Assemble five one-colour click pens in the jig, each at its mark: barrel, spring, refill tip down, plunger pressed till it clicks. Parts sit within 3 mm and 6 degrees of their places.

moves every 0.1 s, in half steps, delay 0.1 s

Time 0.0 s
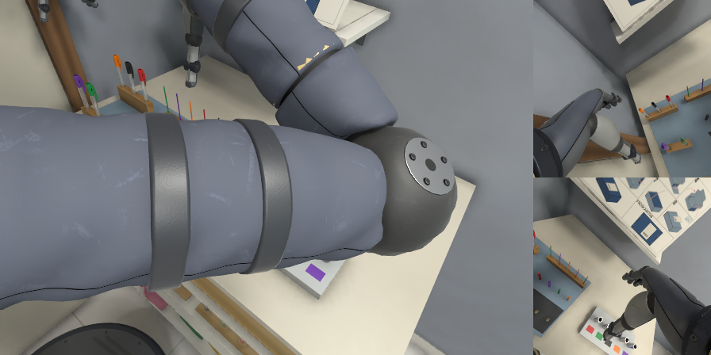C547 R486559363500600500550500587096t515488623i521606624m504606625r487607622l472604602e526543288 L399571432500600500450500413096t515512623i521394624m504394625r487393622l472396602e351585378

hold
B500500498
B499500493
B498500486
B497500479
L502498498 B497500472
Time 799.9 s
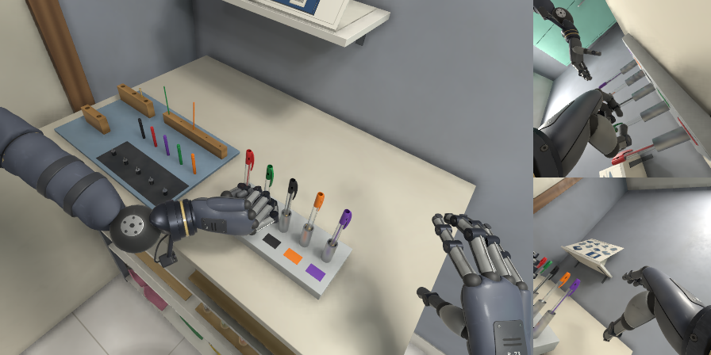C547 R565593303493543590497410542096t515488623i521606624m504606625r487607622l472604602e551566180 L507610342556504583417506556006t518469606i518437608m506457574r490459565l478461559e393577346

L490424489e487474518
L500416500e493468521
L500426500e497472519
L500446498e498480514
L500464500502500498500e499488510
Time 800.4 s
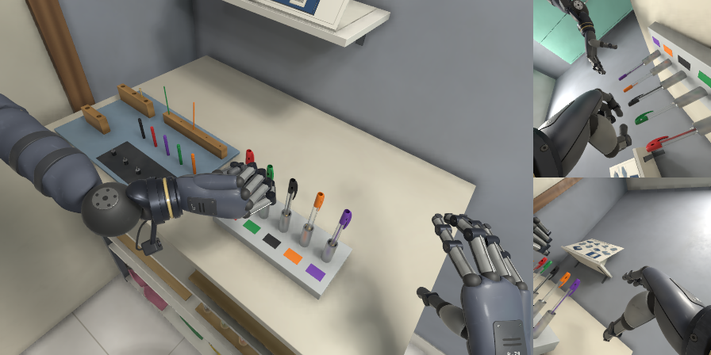C547 R565593303493543590497410542096t515488623i521606624m504606625r487607622l472604602e551566180 L505592340556504583417506556006t518469606i518437608m506457574r490459565l478461559e389572350

L500482502
L500496500500500500500
L500500500
hold
L498500502
L492500511500498500500
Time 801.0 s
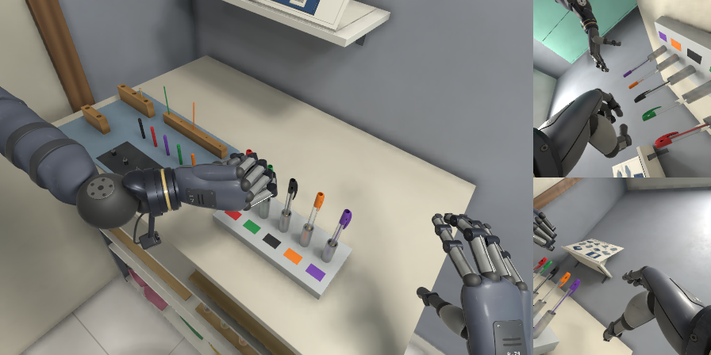C547 R565593303493543590497410542096t515488623i521606624m504606625r487607622l472604602e551566180 L505588340556503583417506556006t518469606i518437608m506457574r490459565l478461559e389570351

L481504523498496500500
L464506542494494503500
L450510560492494503500
L440512574492492503500e434460506
L435512580493492505500e434454504
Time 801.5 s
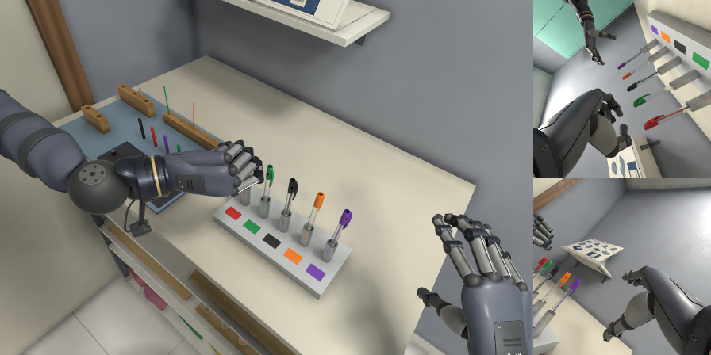C547 R565593303493543590497410542096t515488623i521606624m504606625r487607622l472604602e551566180 L498590348553507585415507552006t518469606i518437608m506457574r490459565l478461559e381566352

L433512583491490505500e435456499
L433514583491488505500e439460495
L433514583491488505500e444462492
L434514585491490505500e448462489
L434514585491490505500e452464489
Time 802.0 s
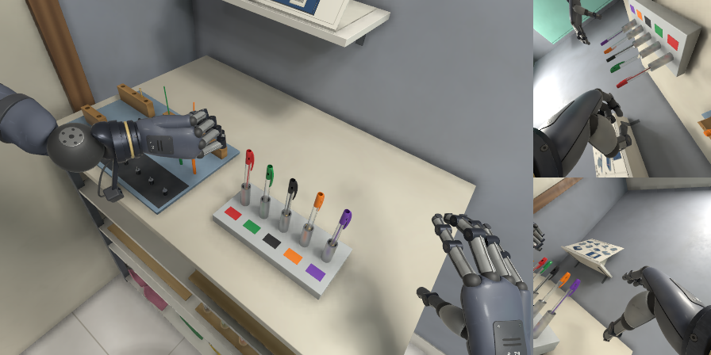C547 R565593303493543590497409542096t515488623i521606624m504606625r487607622l472604602e551566180 L480594370544516588410506544006t518469606i518437608m506457574r490459565l478461559e364555352

L431516583491490505500e458466488
L433516583491490505500
L433514583493490505500
L433516583493490505500
L433516583491488505500
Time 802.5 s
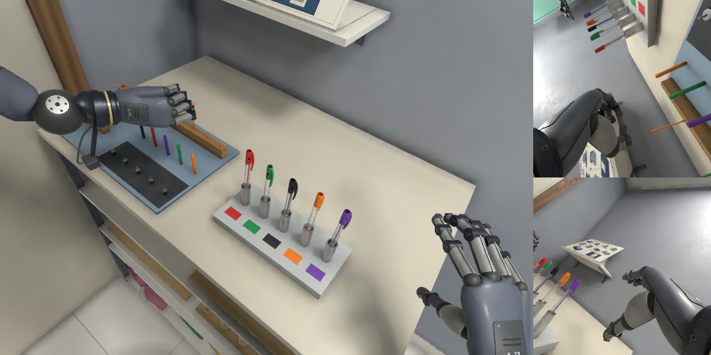C547 R565593303493543590497410542096t515488623i521606624m504606625r487607622l472604602e551566180 L462598393535525590407505535006t518469606i518437608m506457574r490459565l478461559e353547348

L433516583491488505500
L433514583491490505500
L432514585491490505500e494488499
L434516585491490505500e498492500
L433514583491490505500e505496505
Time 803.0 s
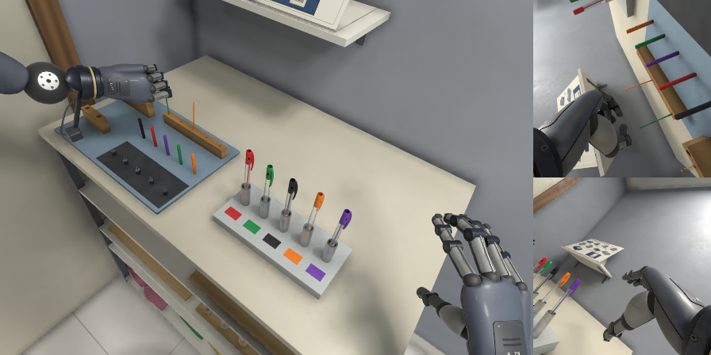C547 R565593303493543590497410542096t515488623i521606624m504606625r487607622l472604602e551566180 L442603418524535590403503525006t518469606i518437608m506457574r490459565l478461559e349543346

L435518578491490505500
L449532564492492503500
L464548546494494503500
L480548527
L490538514498498500500
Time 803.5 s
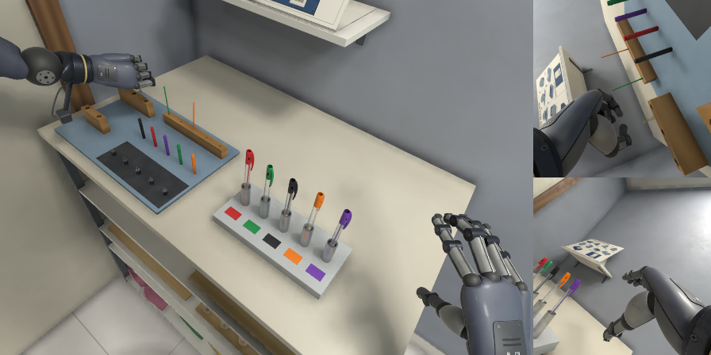C547 R565593303493543590497410542096t515488623i521606624m504606625r487607622l472604602e551566180 L428610434517542589402500518006t518469606i518437608m506457574r490459565l478461559e352543349

L497520505
hold
hold
L500510498
L498520498
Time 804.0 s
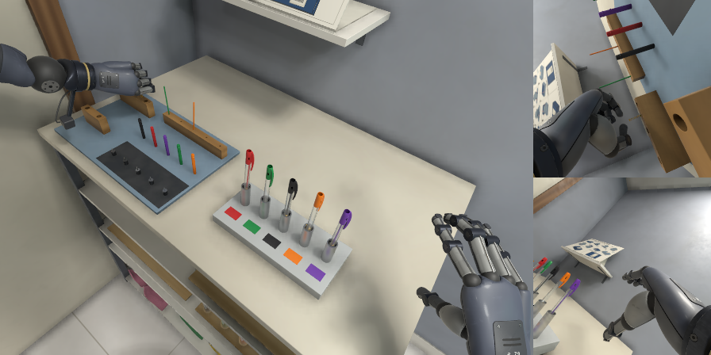C547 R565593303493543590497410542096t515488623i521606624m504606625r487607622l472604602e551566180 L427615436516542589402500517006t518469606i518437608m506457574r490459565l478461559e355545350

L500524498
L500520500
L500512500
hold
hold
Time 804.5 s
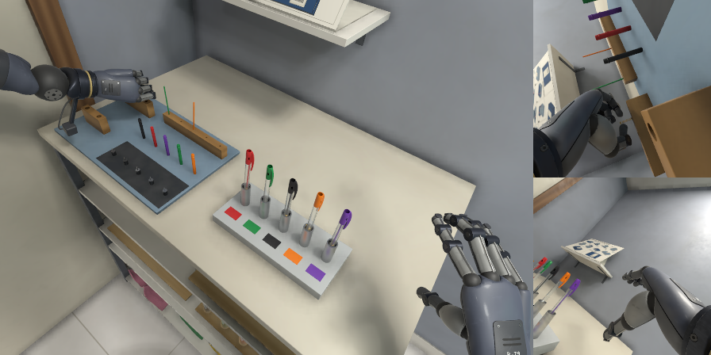C547 R565593303493543590497410542096t515488623i521606624m504606625r487607622l472604602e551566180 L427620436516542589402500517006t518469606i518437608m506457574r490459565l478461559e357548350

Lt500496500i500505499
Lt500495500i500506499
hold
Li501505500
Lt500499500i501505500
